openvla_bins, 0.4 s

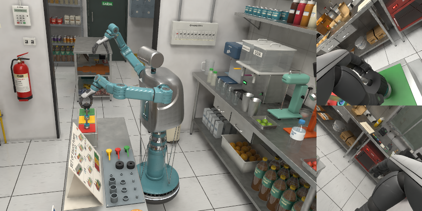R -471 -433 2148, -7 90 42, -94 8 -34, 96, tips 15 -12 123, 21 106 124, 4 106 125. L -542 0 1972, -8 90 43, 83 -18 53, 41, tips 16 -19 124, 24 -75 126, 6 -75 125. Base. Camera 1039, 8 -90 -42

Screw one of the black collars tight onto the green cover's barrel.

128 128 128 128 128 128 255 128 128 128 128 128 128 128 128 128 127 139 134 128 133 131 71 128 128 128 128 128 128 128 128 128 128 128 128
